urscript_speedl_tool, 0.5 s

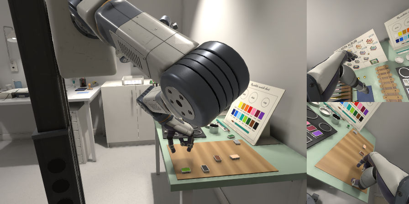R 91 346 577, 0 100 0, 100 -1 9, 26, tips 15 19 124, 15 75 126, 6 44 74, -10 40 66, -21 39 60. L 169 50 1106, 0 100 0, -94 0 -34, 96, tips 15 12 123, 21 -106 124, 4 -106 125, -13 -107 122, -28 -104 102. Base. Camera 398, -1 28 96, 100 3 0

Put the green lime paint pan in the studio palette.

speedl(in_tool([-0.117, 0.001, 0.040, 0.01, 0.01, -0.04]), a=5) # right
rq_move(187) # right
set_thumb([0.000, 0.000, 0.000]) # right
set_index([0.000, 0.000, 0.000]) # right
set_middle([0.000, 0.000, 0.000]) # right
set_ring([0.000, 0.000, 0.000]) # right
set_little([0.000, 0.000, 0.000]) # right
speedl(in_tool([0.000, 0.000, 0.000, 0.00, 0.00, 0.00]), a=5) # left
rq_move(0) # left
set_thumb([0.000, 0.000, 0.000]) # left
set_index([0.000, 0.000, 0.000]) # left
set_middle([0.000, 0.000, 0.000]) # left
set_ring([0.000, 0.000, 0.000]) # left
set_little([0.000, 0.000, 0.000]) # left
set_base([0.000, 0.000, 0.000])
